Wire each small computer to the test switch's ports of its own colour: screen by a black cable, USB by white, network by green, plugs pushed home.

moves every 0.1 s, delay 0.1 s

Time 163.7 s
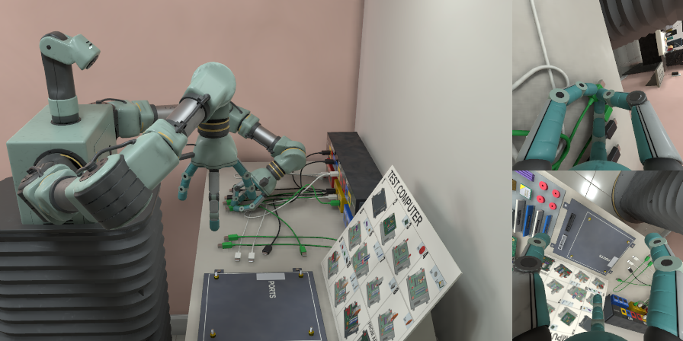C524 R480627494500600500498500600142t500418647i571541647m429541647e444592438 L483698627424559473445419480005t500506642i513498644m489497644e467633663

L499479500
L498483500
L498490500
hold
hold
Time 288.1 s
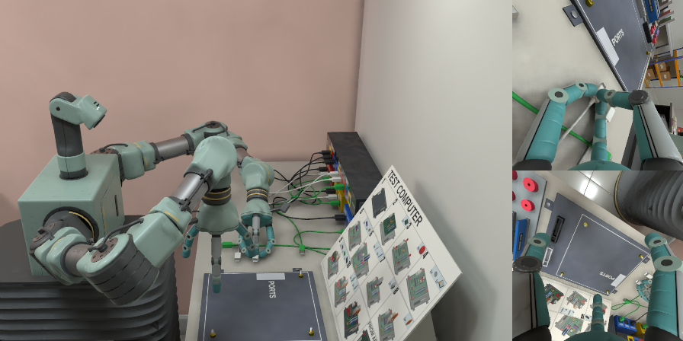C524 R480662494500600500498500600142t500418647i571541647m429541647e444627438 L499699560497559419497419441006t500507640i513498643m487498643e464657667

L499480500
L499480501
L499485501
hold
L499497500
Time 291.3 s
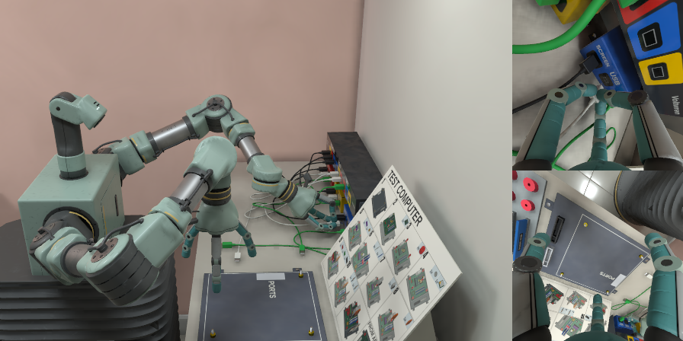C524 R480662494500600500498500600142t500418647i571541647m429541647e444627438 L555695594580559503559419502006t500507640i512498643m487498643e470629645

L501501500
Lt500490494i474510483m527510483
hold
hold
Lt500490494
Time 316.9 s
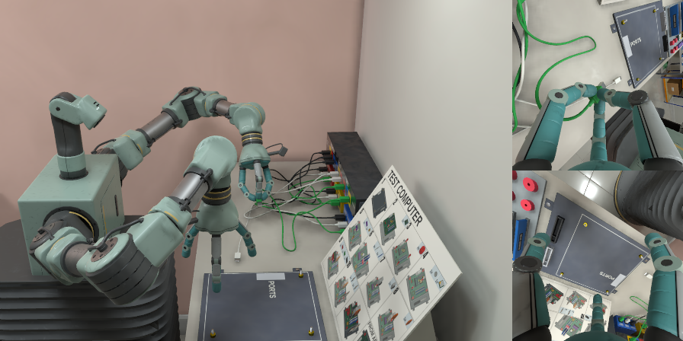C524 R480662494500600500498500600142t500418647i571541647m429541647e444627438 L503674594514579440518438424005t500508641i512497643m488497643e446632680

L531493509501462501500e500477489
L530494509501462501500e503477485
L531495508500462500500t500492495e506477481
L536497508498463496500
L541498508497464491500
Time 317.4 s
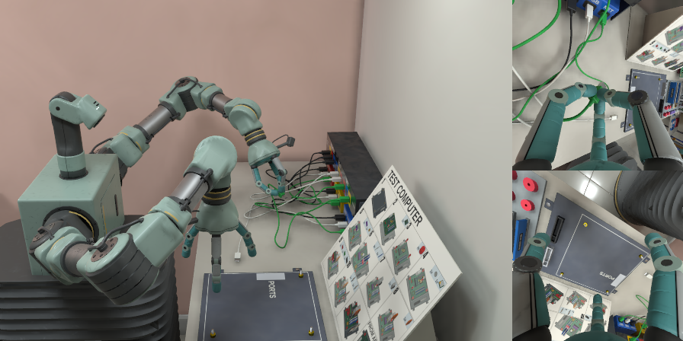C524 R480662494500600500498500600142t500418647i571541647m429541647e444627438 L518672599543580458557439445005t500508641i512497643m488497643e445622676

L545500508496464487500i473507481
L546502507496465486500
L544503505495467486500
L541504503495470487500
L534504502496475489500t500492496i472507481
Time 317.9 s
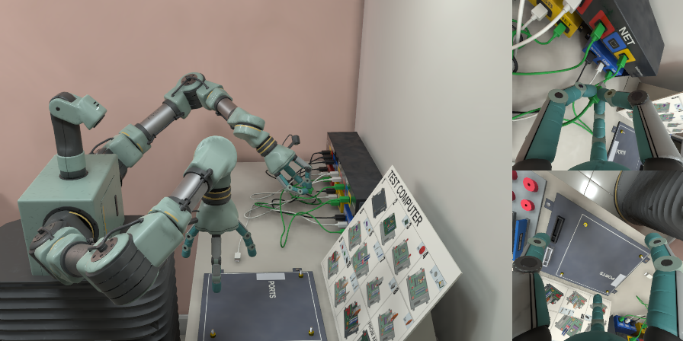C524 R480662494500600500498500600142t500418647i571541647m429541647e444627438 L538672603571569484566427482005t500508641i512497643m488497643e452618666

L528504502497481491500m527507481
L525504502499489493500
L523505502499495495500m528507481
L519505502500499496500
L513504501e508507494
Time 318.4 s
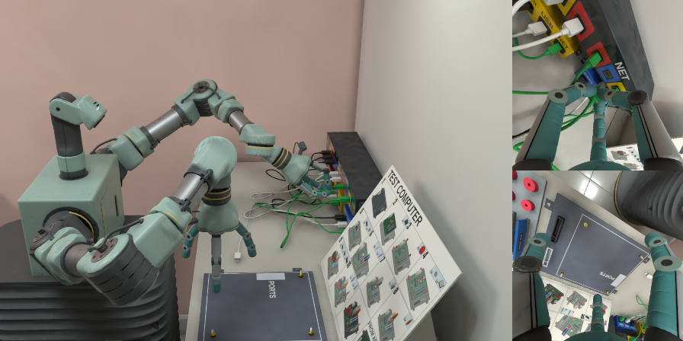C524 R480662494500600500498500600142t500418647i571541647m429541647e444627438 L552674604581559501559419501005t500508642i512497643m488497643e461621656

L506502501t500493495
Lt500487492i475511483m525511483
hold
L499499501
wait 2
Lt500487492
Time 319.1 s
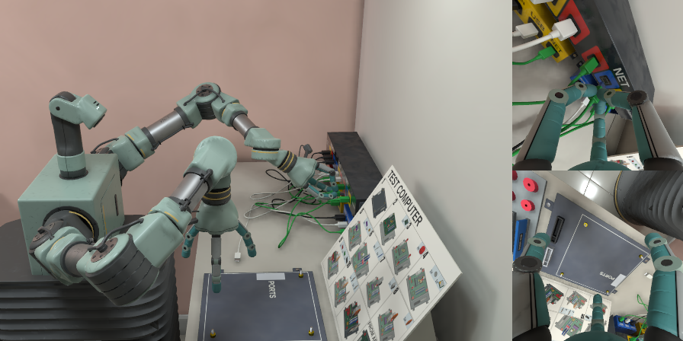C524 R480662494500600500498500600142t500418647i571541647m429541647e444627438 L555675604582557501557418501005t500507642i512497643m488497643e462623655

hold
L500498501
hold
hold
L499499500
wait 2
L499499501499500498500
L500499501499500497500
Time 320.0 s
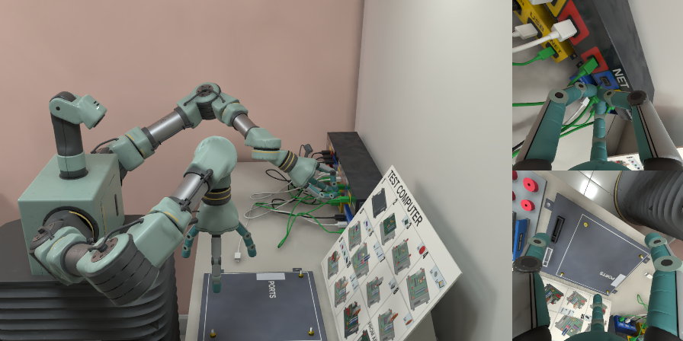C524 R480662494500600500498500600142t500418647i571541647m429541647e444627438 L556675604582557501557418501005t500507642i512497643m488497644e462623655

L501499502
L503498501
L503498501
L504499500
L504499501
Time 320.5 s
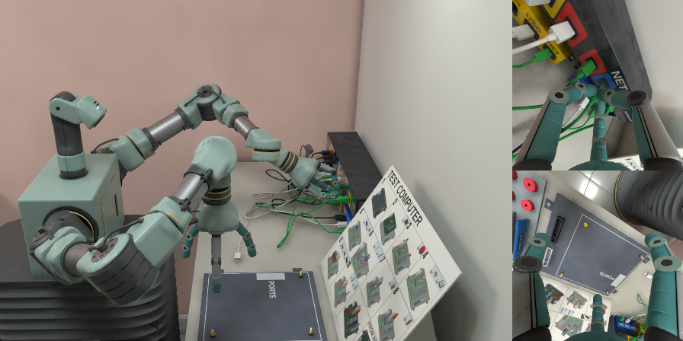C524 R480662494500600500498500600142t500418647i571541647m429541647e444627438 L557675604584555501555416502005t500507642i512497643m488497644e463624656

L504499501
hold
hold
hold
hold
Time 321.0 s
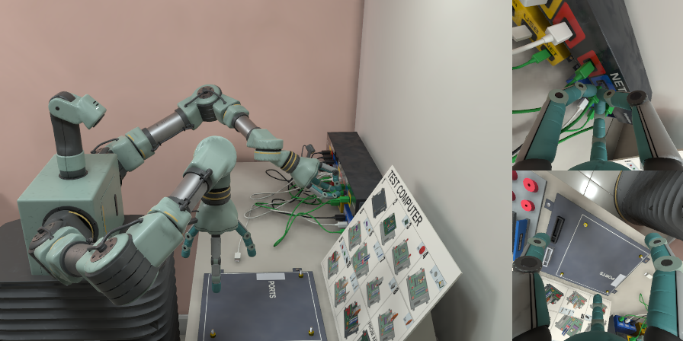C524 R479662494500600500498500600142t500418647i571541647m429541647e444627438 L558675605584555501555416502005t500507642i512497643m488497644e463624655

hold
L503499501
L505499501
L506499501
L507499501
L507499501
L508499501
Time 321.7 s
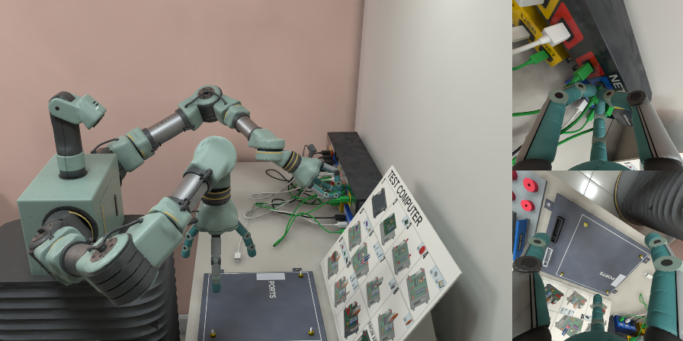C524 R479662494500600500498500600142t500418647i571541647m429541647e444627438 L559675605583555501555417502005t500506641i512496643m488497644e464625655

L509500501
L510500501
hold
hold
hold
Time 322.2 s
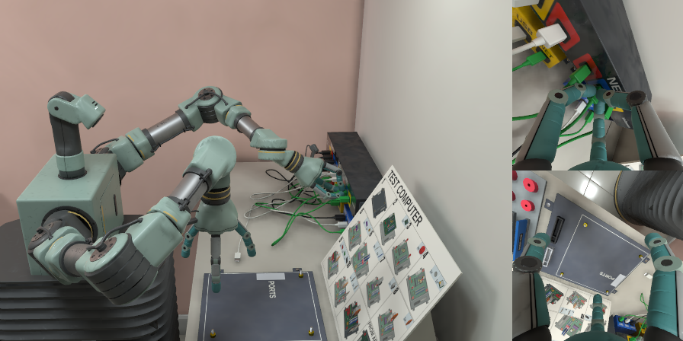C524 R479662494500600500498500600142t500418647i571541647m429541647e444627438 L560675604583555501555417502004t500506641i512496644m488496644e464625654

Li474512482m526512482
L504500501t500491495i477511485m523511485
L500500501t500500499i487505494m513505494
L498500501t500511504i501497501m499497501
Lt500514505i505494502m495494502
L498497501t500514505i506493502m494493502
L495493501t500507503i506493503m494493503
